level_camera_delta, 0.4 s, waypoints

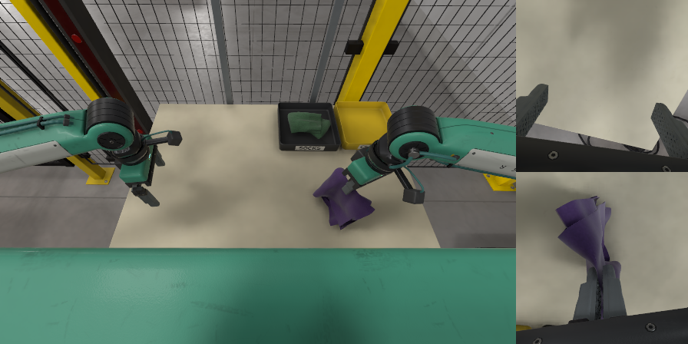R 231 488 249, -15 99 0, -88 -14 -44, 4. L -263 495 272, -1 100 -1, 11 -1 -99, 110. Base. Head 0 58. Camera 1440, 0 85 52, 100 0 0

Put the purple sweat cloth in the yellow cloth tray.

R544459543509461493502 L500500500 B500500500
